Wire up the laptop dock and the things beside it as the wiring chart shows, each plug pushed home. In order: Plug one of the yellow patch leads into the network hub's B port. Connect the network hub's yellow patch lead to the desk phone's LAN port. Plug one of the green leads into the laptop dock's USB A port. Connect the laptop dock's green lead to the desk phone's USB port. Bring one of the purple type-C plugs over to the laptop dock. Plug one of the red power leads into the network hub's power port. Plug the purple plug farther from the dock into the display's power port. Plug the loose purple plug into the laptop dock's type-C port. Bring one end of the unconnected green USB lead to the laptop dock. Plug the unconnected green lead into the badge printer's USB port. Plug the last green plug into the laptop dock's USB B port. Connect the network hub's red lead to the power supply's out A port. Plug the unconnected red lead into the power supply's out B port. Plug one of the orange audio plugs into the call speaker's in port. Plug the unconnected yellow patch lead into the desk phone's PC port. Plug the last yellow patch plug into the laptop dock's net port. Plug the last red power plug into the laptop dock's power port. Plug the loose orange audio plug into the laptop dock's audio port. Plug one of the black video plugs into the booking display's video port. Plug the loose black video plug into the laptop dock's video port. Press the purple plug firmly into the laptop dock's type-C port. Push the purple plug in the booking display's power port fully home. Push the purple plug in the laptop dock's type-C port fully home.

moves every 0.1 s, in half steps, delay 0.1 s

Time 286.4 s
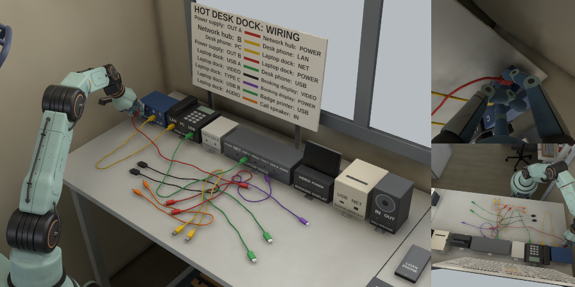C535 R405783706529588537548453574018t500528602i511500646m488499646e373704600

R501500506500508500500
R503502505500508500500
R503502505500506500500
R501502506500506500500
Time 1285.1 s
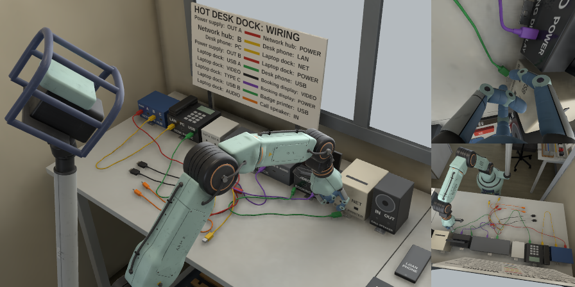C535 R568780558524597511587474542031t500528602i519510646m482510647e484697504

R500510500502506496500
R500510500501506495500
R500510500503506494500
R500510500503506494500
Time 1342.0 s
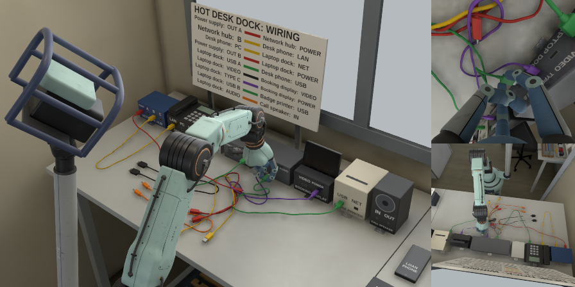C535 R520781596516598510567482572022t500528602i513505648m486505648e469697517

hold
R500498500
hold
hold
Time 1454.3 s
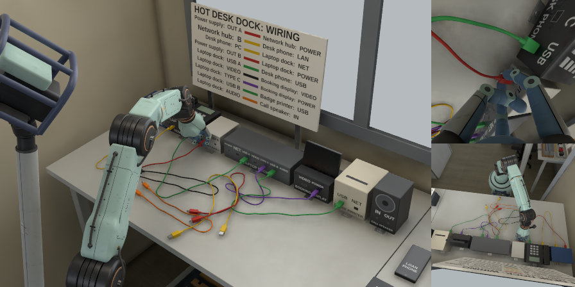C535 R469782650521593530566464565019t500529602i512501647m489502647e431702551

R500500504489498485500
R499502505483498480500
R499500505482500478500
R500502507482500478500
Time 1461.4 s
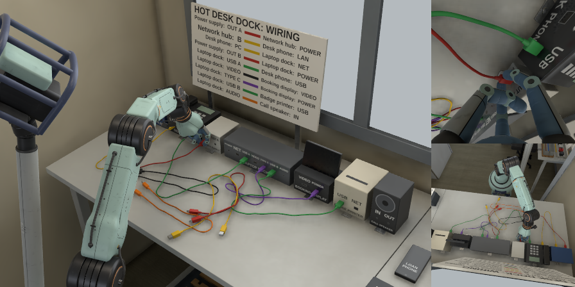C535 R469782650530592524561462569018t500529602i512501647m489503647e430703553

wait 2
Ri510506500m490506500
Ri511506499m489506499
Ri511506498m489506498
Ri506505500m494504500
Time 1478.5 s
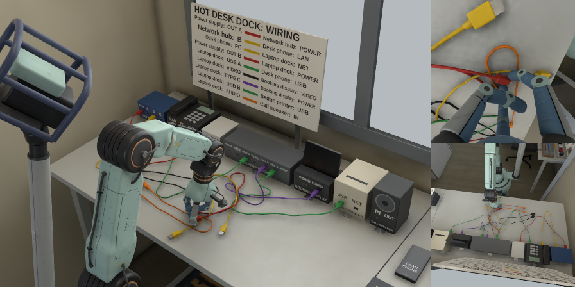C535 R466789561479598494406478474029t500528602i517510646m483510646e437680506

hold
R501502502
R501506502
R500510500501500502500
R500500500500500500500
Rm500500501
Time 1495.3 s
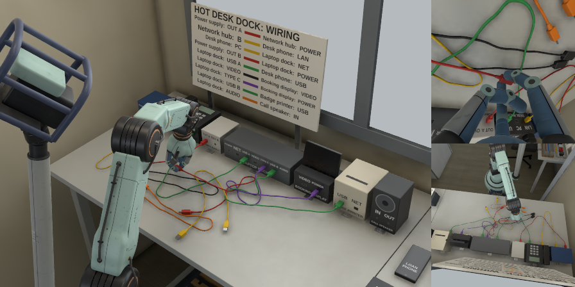C535 R451781616484597516429477567019t500529602i512503647m489503648e438690528

R478492526
R477494527501498502500
R479496528
R479496528500500500500
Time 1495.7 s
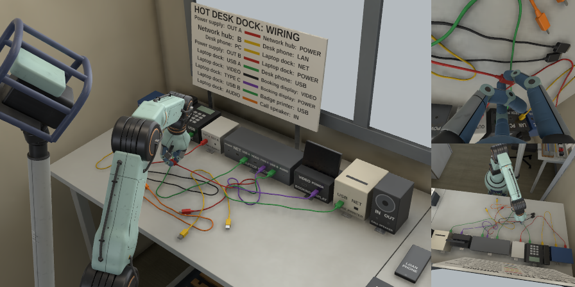C535 R446780622483597516429477567019t500529602i512503647m489503648e437692532

R480496525
R482498524
R484498521
R487498517
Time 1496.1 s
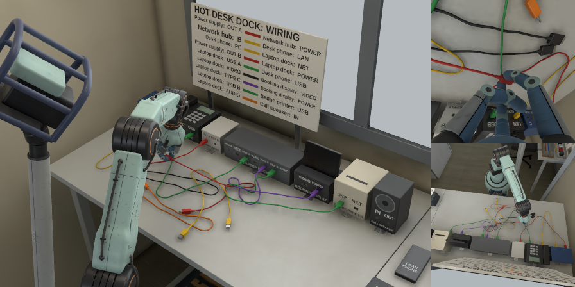C535 R442779628483597515429477567019t500528602i512503647m489503648e436695536

R493498511
hold
hold
hold
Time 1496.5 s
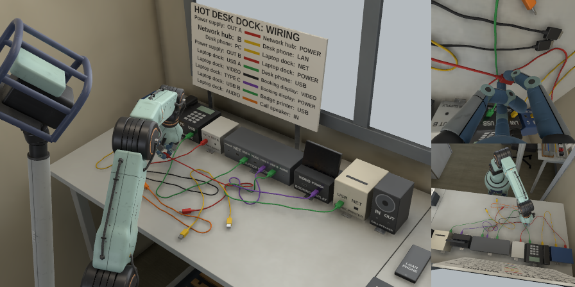C535 R440778630483597515429477567019t500529602i512503647m489503648e436696538

hold
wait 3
R502500499
R510500497500508500500
R520498495500514500500
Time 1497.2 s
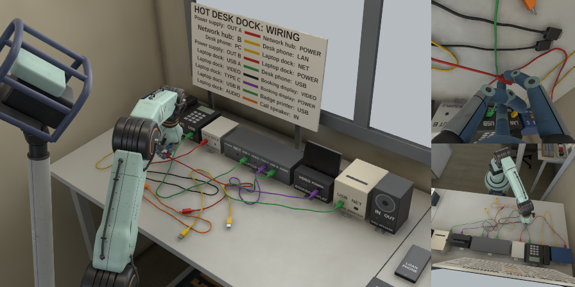C535 R440778630483597516429477567019t500528602i512503647m489503648e436696538

R529498495500518500500
R531498494500520500500
R530498492500522500500
R533498493499524498500
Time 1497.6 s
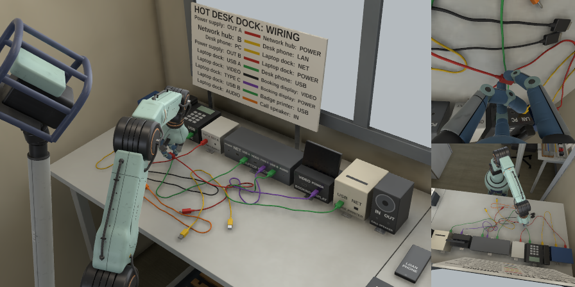C535 R446778629485597518438477575019t500529602i512503647m489503648e437695536

R534498494499526498500
R532496495500528500500
R531496494500528500500
R529496495500528500500
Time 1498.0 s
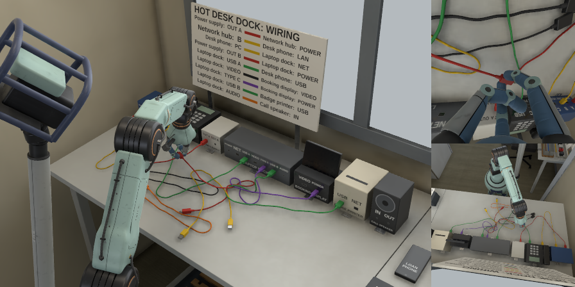C535 R453778628489597520455478586019t500528602i512503647m489503648e439694534

R526496497500530500500
R524496498499530498500
R524494498499532498500
R522494501500532500500
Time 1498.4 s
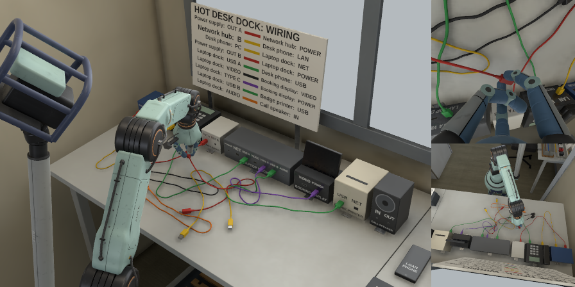C535 R459777627494598521475478594019t500529602i512503647m489503648e439693533

R520496502502532499500
R517496502502532499500
R517494502500532500500
R516494504500532500500
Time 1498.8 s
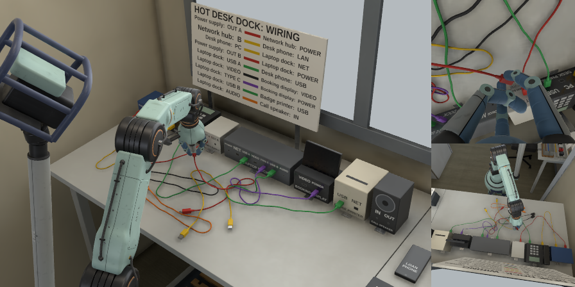C535 R464776627500597522499478597019t500529602i512503647m489503648e440693532

R516496504500530500500
R515496503500530500500
R515498503500530500500
R515498505500530500500
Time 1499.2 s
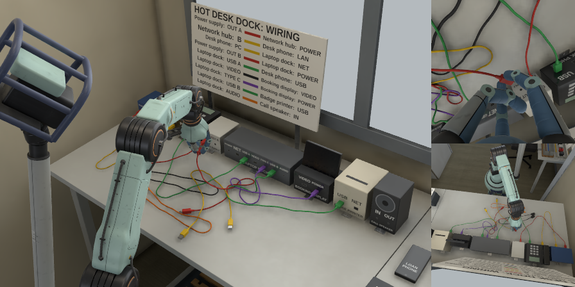C535 R468775628505598522522478595019t500528602i512503647m489503648e440694533

R515496505500528500500
R516496504500526500500
R515498503500526500500
R514500504500524500500
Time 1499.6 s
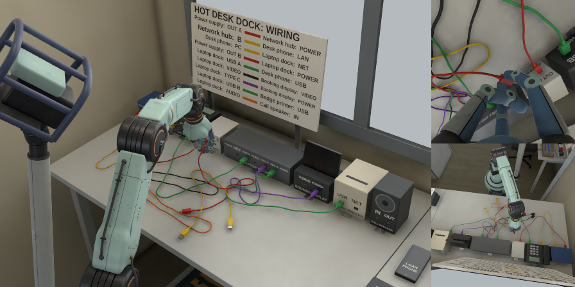C535 R472774628509598520542478588019t500529602i512503647m489503648e440695535

R512500505502522499500
R512498505502522499500
R511498503500520500500
R511500503500516500500
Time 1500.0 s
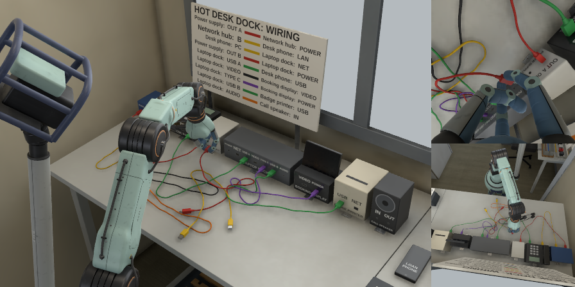C535 R475774629513597518557477579019t500528602i512503647m489503648e441696536

R506500503499510498500
hold
R500500500500500500500
hold
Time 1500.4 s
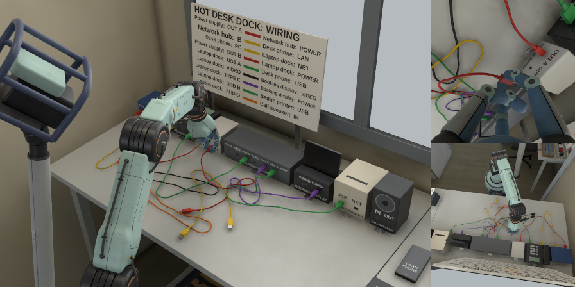C535 R476774630515597517563478574019t500529602i512503647m489503648e441698538

hold
hold
R497504506501500497500
R494510513502500496500
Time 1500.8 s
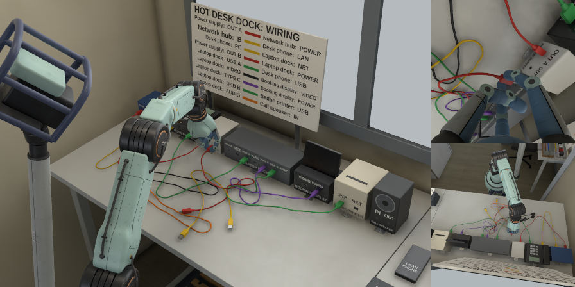C535 R476774630515597517563478574019t500529602i512503647m489503648e441697538

R490514519502500496500
R491516521503502494500
R492518523503502494500
R492518523503500494500
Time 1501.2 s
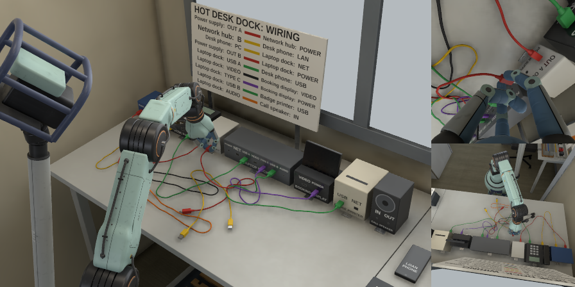C535 R475776633519597518563474573019t500528602i512503647m489503648e440699540

R497518523
R500518521502500496500
R502516520
R502512515
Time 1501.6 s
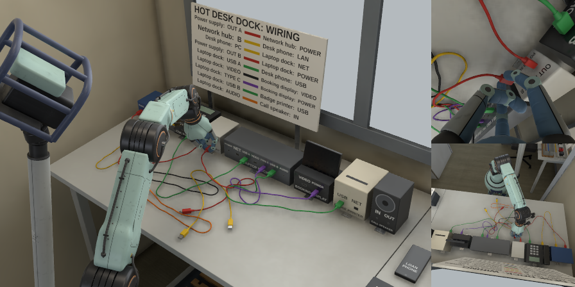C535 R474780638522595520562471573019t500529602i512503647m489503648e439702544

R501506509
hold
R500500500
hold
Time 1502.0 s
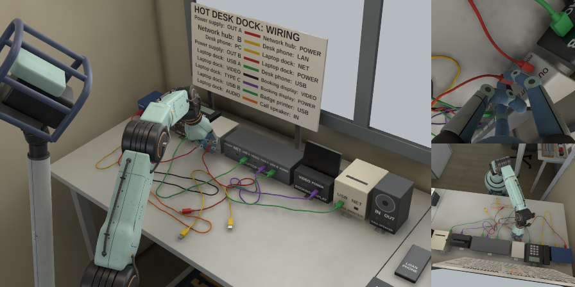C535 R474782641522595520562470573019t500528602i512503647m489503648e440704546

hold
R501500502
R502500503
R504500502
R504500502
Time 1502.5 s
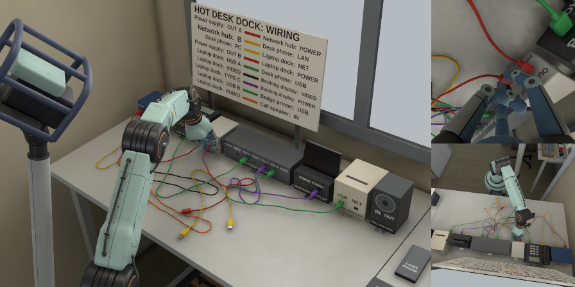C535 R475782641522595520562470573019t500529602i512503647m489503648e440705546

R502500503
R502500503
hold
R504500502
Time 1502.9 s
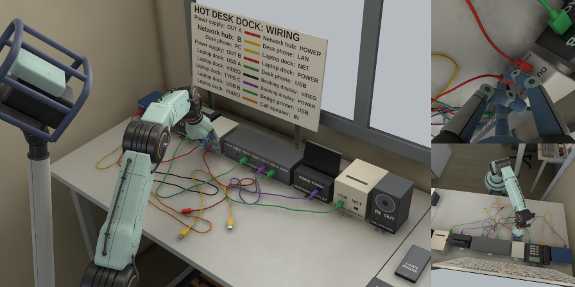C535 R475782642522595520562470573019t500529602i512503647m489503648e440705546

hold
R502500503
hold
hold
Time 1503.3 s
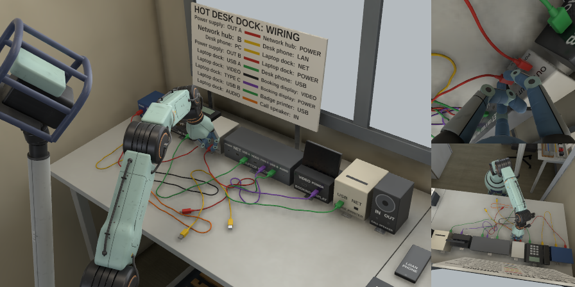C535 R476782642522595520562470573019t500529602i512502647m489503648e440706547

hold
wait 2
R502500499506502506500
R503500498513502514500
R503500498514500515500
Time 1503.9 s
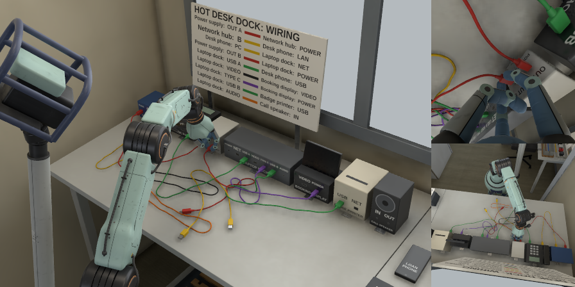C535 R476782642521595522563470572019t500529602i512502647m489503648e441705546

R503500501512500512500
R501500502502502499500
R498500504489502485500
R496502505483500480500
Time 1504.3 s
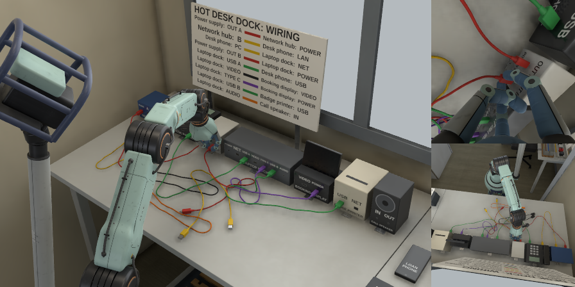C535 R476782642515595528565469569018t500529602i512502647m489503648e442703544

R496500505483500480500
R498500504484500477500
R498500504485500479500
R499500503499500494500
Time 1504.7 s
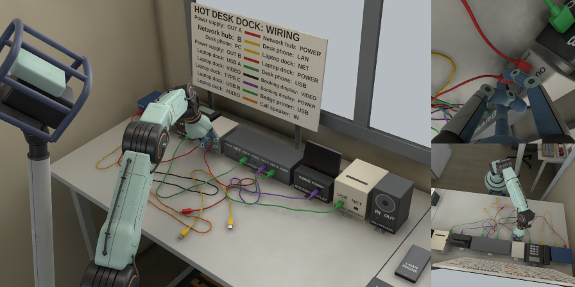C535 R476782642530594516560468573018t500529602i512501647m489502647e438707549

R503498501512500512500
R505498497518500519500
R503500498518500519500
R503500498518500519500
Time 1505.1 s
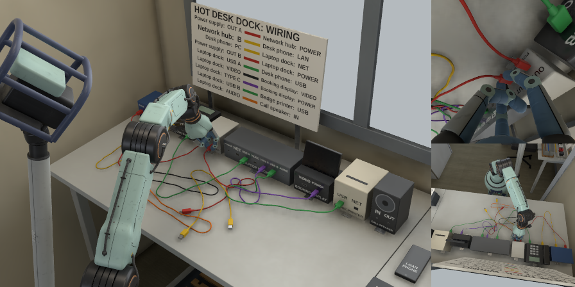C535 R476782642526594521562467571018t500528602i512501647m489502647e439705547

R506500499517500518500
R503498501505500504500
R499500503490500487500
R496502505483500480500
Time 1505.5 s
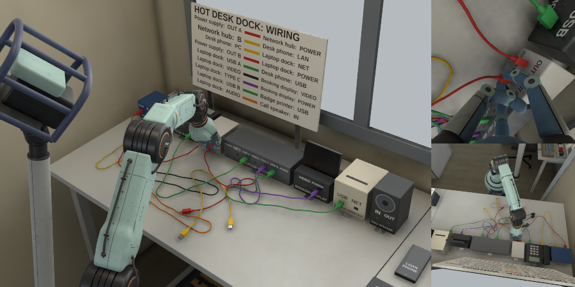C535 R476782642517594530565467568018t500529602i512501647m489502647e442702543

R496500505482500478500
R498500504482500478500
R498500504486500480500
R499498503496500493500
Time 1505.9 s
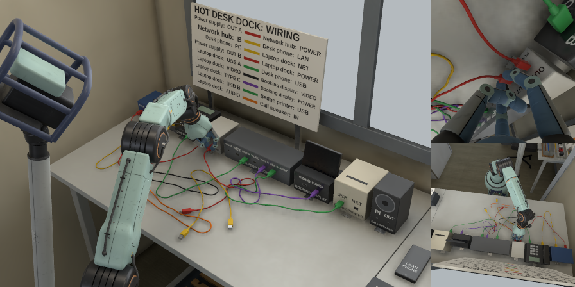C535 R476782643531593518560466573018t500529602i512501647m489502647e438706548

R503500501508500509500
R503500498513500514500
R502500499512500512500
R503500501507500508500
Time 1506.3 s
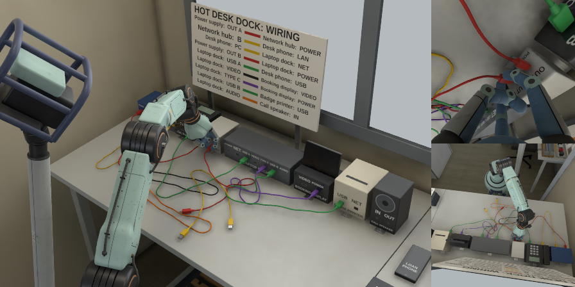C535 R476782643529593521561465572018t500529602i512501647m489501647e439705547

hold
hold
hold
hold
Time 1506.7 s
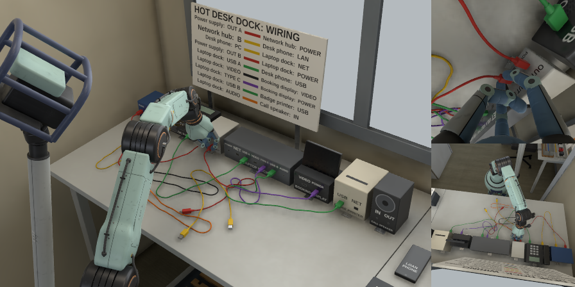C535 R476782643526594524562465571018t500529602i512501647m489501647e440704546

R501500502506500506500
R503500501511502515500
R504500500514502515500
R504500500512502512500
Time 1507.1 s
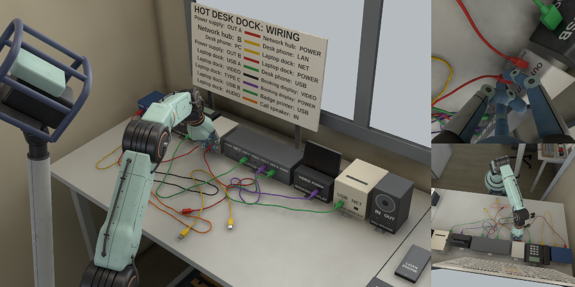C535 R476782643520594528565466568018t500528602i512501647m489501647e441703544

R501500502500500500500
R498500504488500488500
R496500505484502481500
R496502505482502478500
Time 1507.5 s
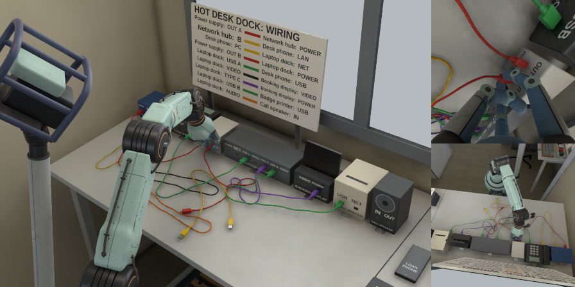C535 R476782643522594526564466569018t500529602i512501647m489501647e441703544

R497500506482500478500
R497500506486500480500
R501500502497500495500
R504500500511500510500
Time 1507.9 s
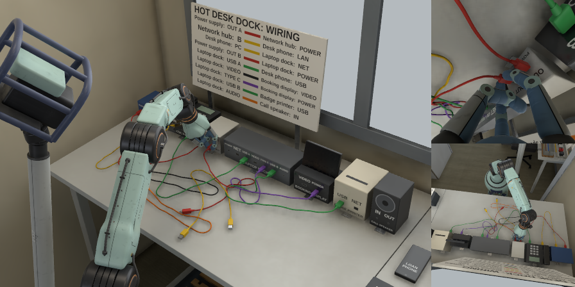C535 R476782643535592516560465572018t500528602i511501647m488501647e437708549

R506498499517500518500
R506500499517500520500
R506500499518500522500
R504500500517500518500
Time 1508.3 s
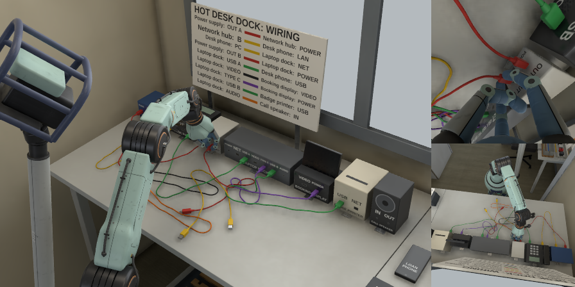C535 R476782643522594527565465568018t500529602i512500647m489501647e440704545

R503500501504500502500
R500500504490500487500
R497500506483500480500
R497500506483500480500
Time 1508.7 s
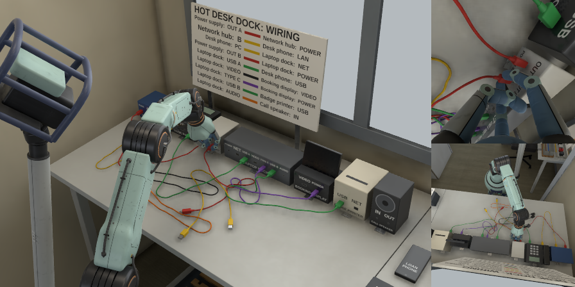C535 R476782643523594527564465568018t500529602i511500646m488501647e441703544

R499502505482500478500
R499502505483500480500
R500500504497500495500
R503500501508500509500
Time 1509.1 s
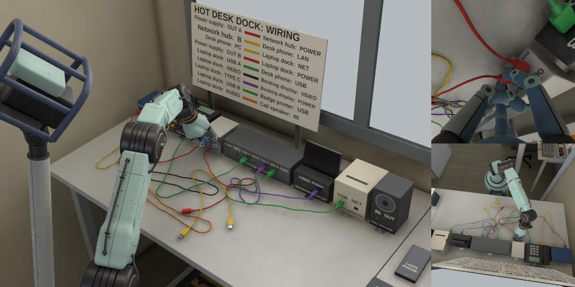C535 R476782643536592516559465572018t500528602i511500646m488500647e437708550

R505498497513500514500
R504500500512500512500
R503500501507500508500
hold
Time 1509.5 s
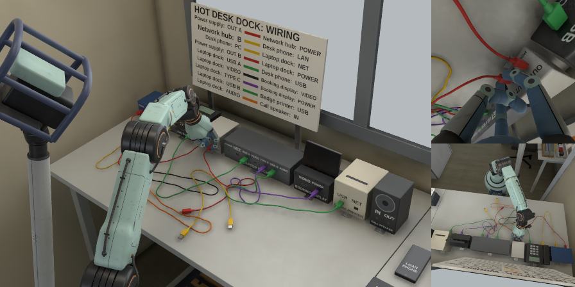C535 R476782643527593523563464569018t500529602i512500646m488500647e439705546

hold
R501500502
hold
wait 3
R503500501506500506500
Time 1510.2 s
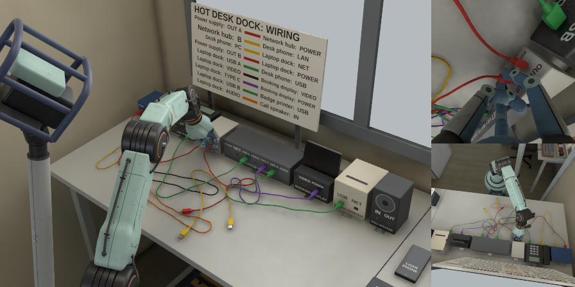C535 R476782643527593524563464569018t500528602i511500646m488500647e439705546

R504500500513500514500
R506500499514500515500
R504500500510500513500
R502500503500500500500
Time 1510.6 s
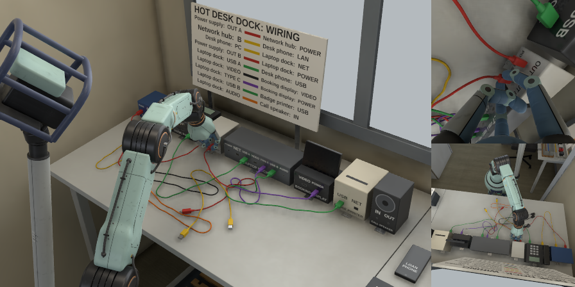C535 R477782643520593530566465567018t500529602i512500646m488500647e441702543

R500500504490500487500
R497502506483500480500
R497502506482500478500
R499500505482500478500
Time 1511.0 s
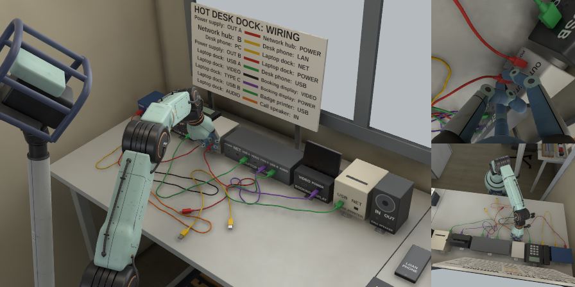C535 R476782643525594525563465569018t500528602i511500646m488500647e440704546

R499500505484500481500
R500500504497500495500
R505500501511500510500
R508500498517500518500
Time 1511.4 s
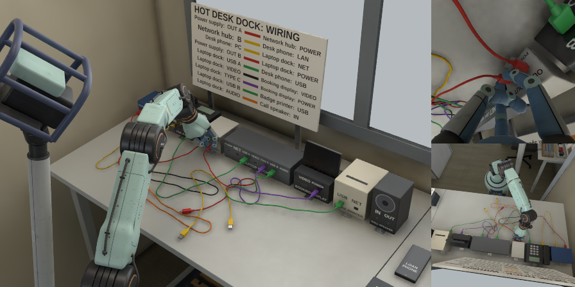C535 R476782644535592517560465572018t500529602i511500646m488500647e437708549

R506500499518500519500
R507500500518500522500
R507500500516500519500
R504500502505500504500
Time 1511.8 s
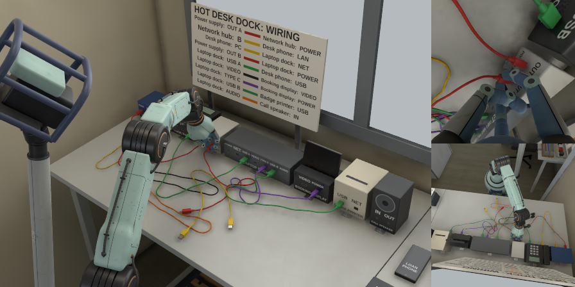C535 R477782643521593529565465567018t500529602i511499646m488500647e441703544

R500500504490500487500
R498502508483500480500
R498502508483500480500
R499500505482500478500
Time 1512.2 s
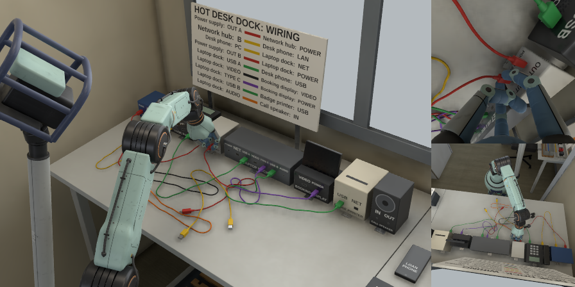C535 R477782643525593525563464569018t500528602i511499646m488499647e440704546

R499500505483500480500
R500500504497500495500
R504500502509500508500
R506500499513500514500
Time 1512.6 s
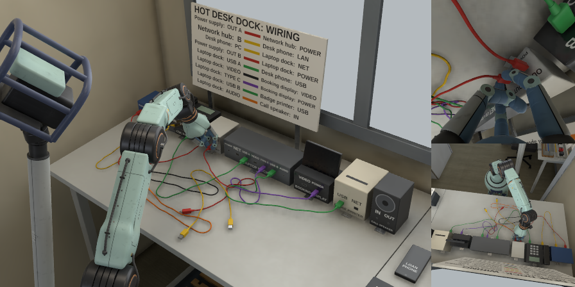C535 R476782644535592517560464572018t500529602i511499646m488499647e437708550

R504502500510500513500
R504500502507500508500
R504500502
hold
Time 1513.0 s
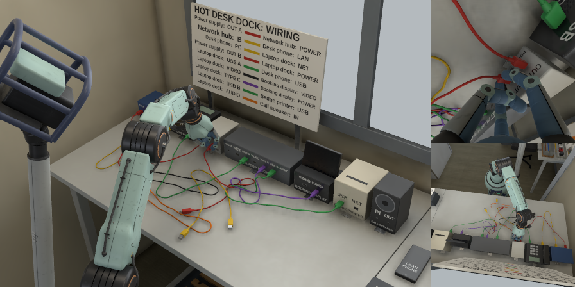C535 R477781644527593524563464569018t500528602i511499646m488499647e439705546

hold
hold
R504500502506500506500
R504500500512500512500
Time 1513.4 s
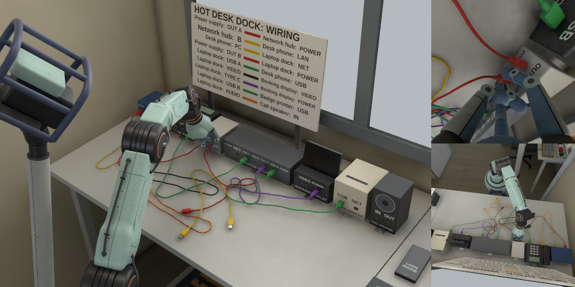C535 R477781643527593524563464569018t500529602i511499646m488499647e439705546

R506502499514500515500
R505502501511500515500
R502502503500498500500
R500500504489498485500
